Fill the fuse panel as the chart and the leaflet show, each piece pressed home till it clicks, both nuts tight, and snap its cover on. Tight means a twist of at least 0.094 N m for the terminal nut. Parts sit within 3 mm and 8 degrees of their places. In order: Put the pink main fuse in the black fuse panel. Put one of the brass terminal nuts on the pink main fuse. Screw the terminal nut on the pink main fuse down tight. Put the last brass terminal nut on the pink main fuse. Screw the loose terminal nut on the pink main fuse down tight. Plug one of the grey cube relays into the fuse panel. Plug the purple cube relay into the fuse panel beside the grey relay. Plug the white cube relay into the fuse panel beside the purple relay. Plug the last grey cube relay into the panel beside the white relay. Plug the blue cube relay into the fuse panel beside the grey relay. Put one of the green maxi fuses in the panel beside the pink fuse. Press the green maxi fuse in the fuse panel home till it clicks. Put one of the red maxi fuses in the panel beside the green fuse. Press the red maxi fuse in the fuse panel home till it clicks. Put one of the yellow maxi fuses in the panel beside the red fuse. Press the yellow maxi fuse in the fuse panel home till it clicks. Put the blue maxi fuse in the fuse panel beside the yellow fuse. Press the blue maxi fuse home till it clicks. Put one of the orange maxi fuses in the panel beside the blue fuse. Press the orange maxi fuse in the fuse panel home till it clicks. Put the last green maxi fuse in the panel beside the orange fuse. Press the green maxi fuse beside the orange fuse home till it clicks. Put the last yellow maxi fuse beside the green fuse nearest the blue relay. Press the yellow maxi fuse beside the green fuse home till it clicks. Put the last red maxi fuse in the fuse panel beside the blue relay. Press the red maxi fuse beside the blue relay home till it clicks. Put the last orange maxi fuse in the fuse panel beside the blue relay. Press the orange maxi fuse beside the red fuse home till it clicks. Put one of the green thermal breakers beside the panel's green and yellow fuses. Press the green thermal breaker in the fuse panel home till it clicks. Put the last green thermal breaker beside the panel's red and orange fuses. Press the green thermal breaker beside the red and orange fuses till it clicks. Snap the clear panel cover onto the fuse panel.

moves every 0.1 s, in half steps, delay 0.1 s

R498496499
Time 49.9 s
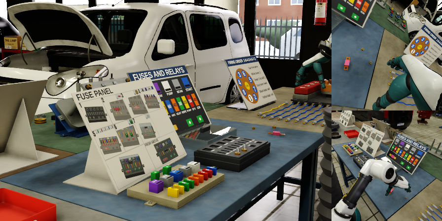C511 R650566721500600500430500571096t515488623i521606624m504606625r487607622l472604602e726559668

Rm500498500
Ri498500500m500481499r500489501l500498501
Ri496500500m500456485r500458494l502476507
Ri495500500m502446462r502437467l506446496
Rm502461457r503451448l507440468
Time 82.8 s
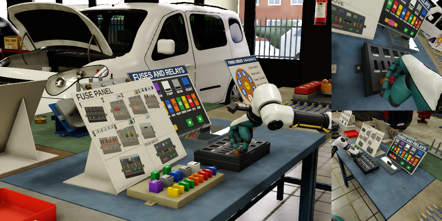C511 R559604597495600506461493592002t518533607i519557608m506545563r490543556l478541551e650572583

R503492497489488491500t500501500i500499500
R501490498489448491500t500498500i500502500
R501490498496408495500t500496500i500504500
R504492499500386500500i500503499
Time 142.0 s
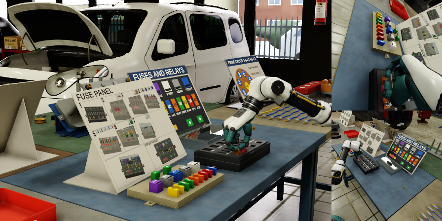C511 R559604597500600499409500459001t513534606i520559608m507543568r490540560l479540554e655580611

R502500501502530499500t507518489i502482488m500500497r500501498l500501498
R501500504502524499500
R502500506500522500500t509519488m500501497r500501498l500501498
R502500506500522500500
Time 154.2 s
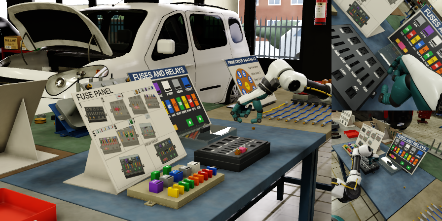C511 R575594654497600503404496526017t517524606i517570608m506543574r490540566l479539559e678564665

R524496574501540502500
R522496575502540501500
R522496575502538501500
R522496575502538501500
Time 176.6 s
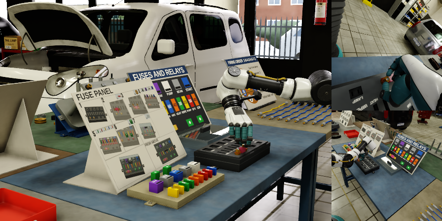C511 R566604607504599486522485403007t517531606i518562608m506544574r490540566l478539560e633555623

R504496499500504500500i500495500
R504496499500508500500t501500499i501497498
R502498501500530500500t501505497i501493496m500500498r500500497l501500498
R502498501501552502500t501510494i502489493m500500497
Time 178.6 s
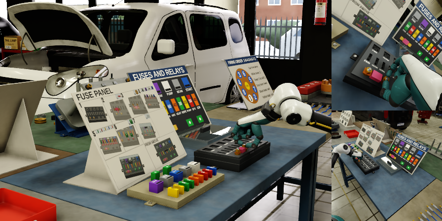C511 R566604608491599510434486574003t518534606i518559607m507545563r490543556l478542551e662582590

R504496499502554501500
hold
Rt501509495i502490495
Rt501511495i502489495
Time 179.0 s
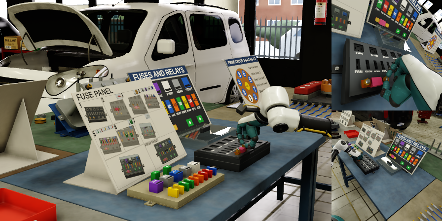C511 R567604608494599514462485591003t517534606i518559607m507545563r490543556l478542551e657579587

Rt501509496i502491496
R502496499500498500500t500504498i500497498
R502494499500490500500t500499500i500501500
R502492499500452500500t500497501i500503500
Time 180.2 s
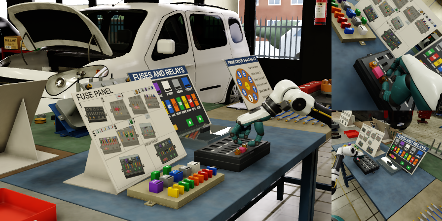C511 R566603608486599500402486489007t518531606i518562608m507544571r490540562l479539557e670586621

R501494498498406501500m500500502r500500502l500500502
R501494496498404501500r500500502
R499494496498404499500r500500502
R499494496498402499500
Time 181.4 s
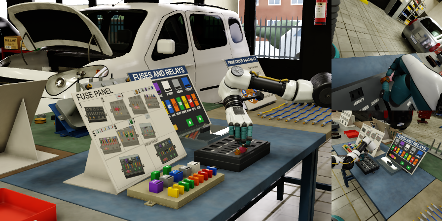C511 R566604607503599485520485403007t518531606i518562608m507543574r490540566l478539560e634556624

R504496499500500500500
hold
hold
R503496497500502500500t500505500i501495500
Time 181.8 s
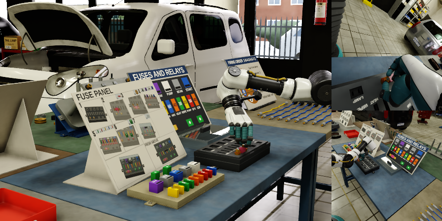C511 R566604607503599485522485404007t518531606i518562608m507543574r490540566l478539560e633555623

R503496497500504500500
R504496499500504500500i501494500
R504498499500508500500t500501499i500497498
R502498501502530499500t501505496i501493495m500500498r500500498l501500498
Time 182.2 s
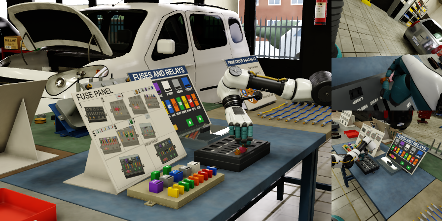C511 R566604607503599485520485403002t517534607i518559609m507543574r490540566l478539560e634557624

R502498501502552499500t501510494i502489493m500500497r500500497
R505498503500564500500t501511494i502489494m500500497r500500497l501500497
R505496503499576502500t502512494m500500497r500500497
R505496503501590502500i502488494m500500497r500500497l501500497
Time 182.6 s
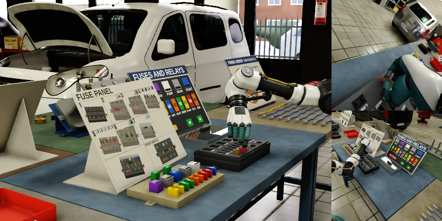C511 R565604607498599486484486402001t517534606i518559608m507544571r490540563l479539557e648569634

R504498501500598500500m500500497r500500497
R506498500498600501500m500500497r500500497l500500498
R506498500499598502500m500500497r500501497l500500498
R506498498501596502500
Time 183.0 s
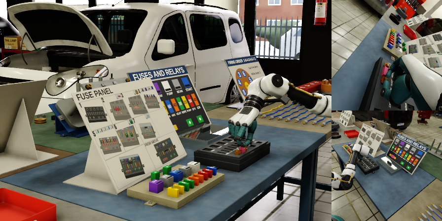C511 R566604608490599490426486434001t517535606i518559608m507544567r490540559l479539554e665580634

R504498499500594500500m500500497r500501498l500501498
R504498499500592500500
R504498499502594499500
R504498499502592501500i503487493m500501499r500501499l500501499
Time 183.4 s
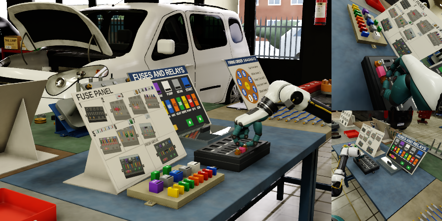C511 R566604608486599498401485492001t518535606i518559608m507544564r490541557l479540552e671588614

R504498499502598499500
R506500498502604499500
R505500496502614499500r499502499l500501500
R503500495502618499500
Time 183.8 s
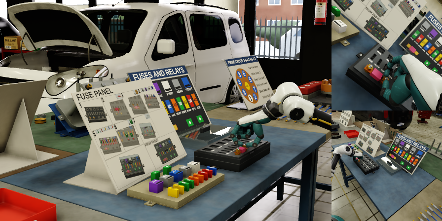C511 R566604608488599508420486558001t518535606i524558608m507545563r490542556l478541551e666585594

R501498496502598499500
R501498498504556499500
hold
hold
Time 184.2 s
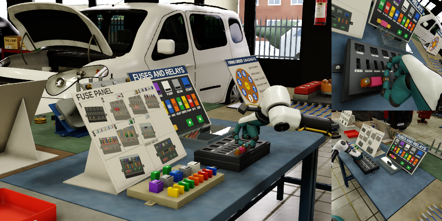C511 R567604608494599514462485591001t517534606i524557608m507545563r490543556l478542551e657579588

R502496499500498500500t503510495
R502494499500488500500t501504498i498496497
R502492499499448498500t500499500i500501500
R502490499500408500500t500497500i501503500
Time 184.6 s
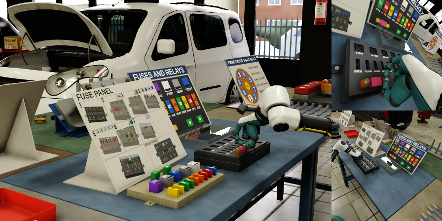C511 R567604608494599514459485590001t517534606i524557608m507545563r490543556l478542551e657579588

R502490501500390500500t500495501i502504500
R502492501501390502500t500498500i501504500m500500501r500499501l500500501
R500494500501396502500i497503500m500499505r500498504l501498503
R499496498501402502500i495502500m500500506r500499503l501497504
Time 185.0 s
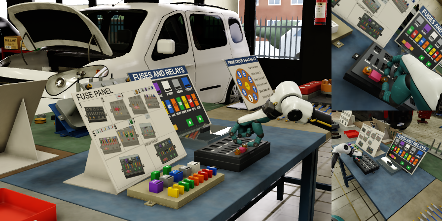C511 R566603608488599507411486544007t517530607i525561608m507545563r490543556l478542551e669587599

R499496498498406501500m500500506r500499506l500499504
R499496498498408501500i497500500m499500506l500500503
R499496498498408501500i498500500l500500503
R499496498498406499500i498500500m500500503r500500502
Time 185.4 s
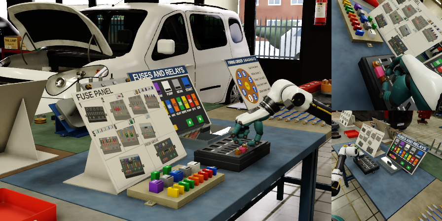C511 R566603608486599497405485471007t517531606i519563608m506544572r490541563l478540557e669584627

R499494498498404499500r500500502
R500494500498404499500l501500501
R499494498498404499500r500500501l501500501
R499494498498402501500r500499501
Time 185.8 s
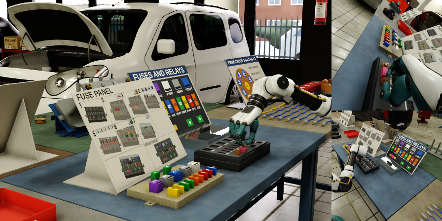C511 R566603608492599489443486419007t517531606i518563608m507544574r490541565l478540558e657574637

R499496496498410501500
R501498498498424499500l500499501
R503500497499434498500
R503500497500440500500
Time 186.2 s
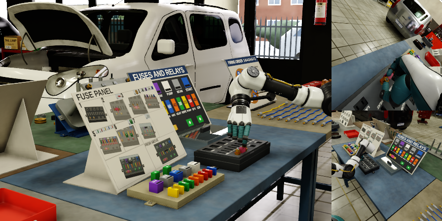C511 R566604607500599485498485401007t517531606i518563608m507544574r490540566l478539559e639562628

R503498497500458500500
R503496497
R504496499502496499500
hold
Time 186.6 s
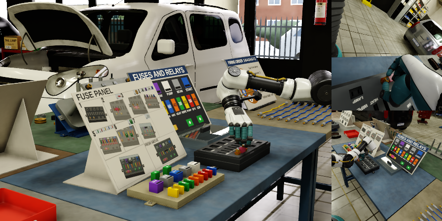C511 R566604607503599485522485404007t517531606i518563608m507544574r490540566l478539560e633555623

hold
R504496499500502500500t500505500i500495500
R503496497500504500500
R504496499500506500500i501495500
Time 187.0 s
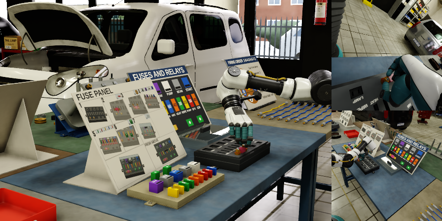C511 R566604607504599485521485403004t517533606i518560608m507544574r490540566l478539560e633556623

R504496499501510502500t500500499i500498498
R502498499501530502500t501505497i501494496m500500498r500501498l501501498
R502498501500552500500t502510494i502490493m500500497r500500497
R503498503500564500500t502511494i502489494m500500497r500500497l501501497
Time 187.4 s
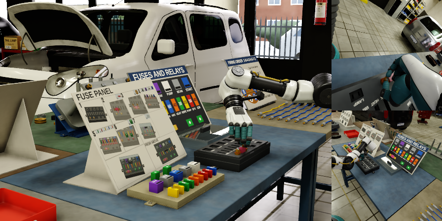C511 R566604607501599486507485401003t517533606i518559607m507544573r490541565l479539559e640563629

R504498501500576500500t501512494i502488494m500500497r500500497
R504498501500590500500m500500497r500500497l501500498
R504498501500600500500t501512494m500500497r500500497l500500498
R504498501500600500500m500500497l500500498
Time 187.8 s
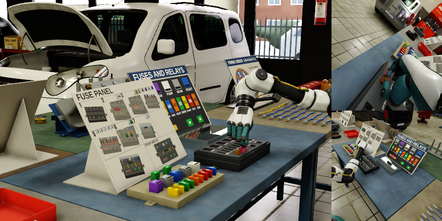C511 R565604607494599488454486413002t517534606i518559608m507544569r490540561l479540556e658575637

R504498501501598502500m500500497r500501497l500500498
R504498501501596502500
R504498501501594502500m500500497r500501498l500501498
R504498499501592502500
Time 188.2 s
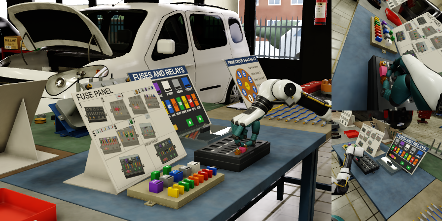C511 R566604608487599494409486461002t517534606i518560608m507544565r490541558l479540553e670585626

R504498499500592500500m500501498r500501498l500501498
R504498499500592500500
R504500499502598499500
R504500499502606499500
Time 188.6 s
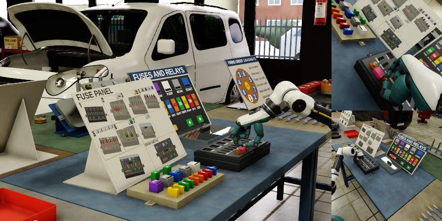C511 R566604608485599503404485524003t518534606i518559608m507545563r490542556l478541551e670588603

R504500499502612499500
R504500499502618499500
R504498499504600499500
R504498499504556499500
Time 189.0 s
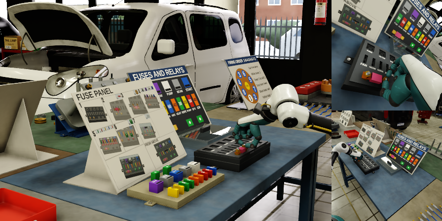C511 R566604608491599511441486579003t518534606i518559608m507545563r490542556l478541551e662582591

R504498499502518499500
hold
hold
R504496499500498500500t501507497i501493497r500501500
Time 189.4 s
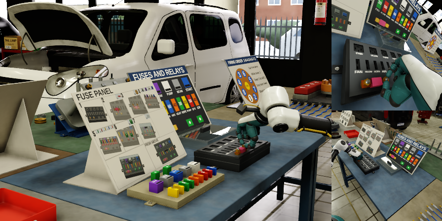C511 R567604608494599514462484591003t517534606i518559608m507545563r490542556l478541551e657579587

R502494499499488498500t499501500i500499500r500501500
R502492499499448498500t499498500i499502500r500499500
R502490499500408500500t499497500i499504500r500499500
R504492501501390502500t500497500
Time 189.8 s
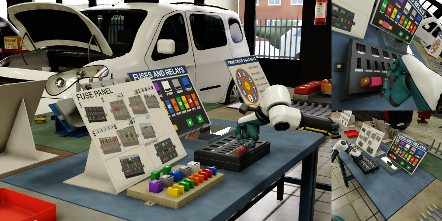C511 R566604608492599512442486580004t517533606i518559608m507545563r490542556l478541551e663583591

R501492502501388502500t501499500m500499505r500498502l501498502
R500494500501396502500i500501500m500498507r500499506l501498505
R498494501498402501500m500498507r500499505l500500504
R499494498498406501500m500500506l500500503
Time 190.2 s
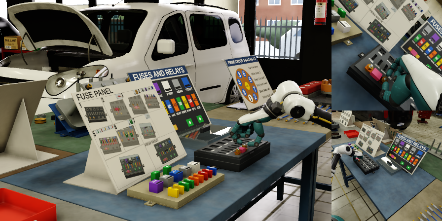C511 R566603608486599504403485519006t517531606i518562608m507543569r490540560l479539554e671588610

R499494498498406501500r500500502l500500502
R501496498498406501500m499501503r500500502
R499494498498406501500r500500502l500500502
R499494498498404501500m500500501r500500502
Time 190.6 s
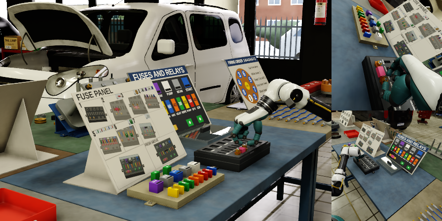C511 R566603608487599496408486464007t518531606i518563608m506544573r490540563l478539557e669584627

R499494498498402499500r500500502l500500502
R499494498498400499500
R498494499498398501500r500500501
R499496498498408501500
